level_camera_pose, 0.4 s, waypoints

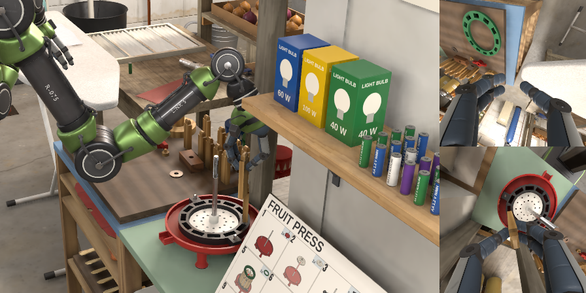R 79 730 1339, -7 100 3, -89 -8 44, 6, tips 0 -12 144, 12 11 146, -12 12 146. L -459 739 1978, 52 85 -3, -46 31 83, 24, tips 0 21 146, 12 -20 147, -12 -20 147. Base. Camera 1773, 1 46 89, 100 -3 0
R520683585493600503411492544006t500500500i500500500m500500500 L385685745552585497454531583024t500500500i500500500m500500500 B500500500

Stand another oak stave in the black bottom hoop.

R520700585493600504414492550000t500515492i500485493m500486494
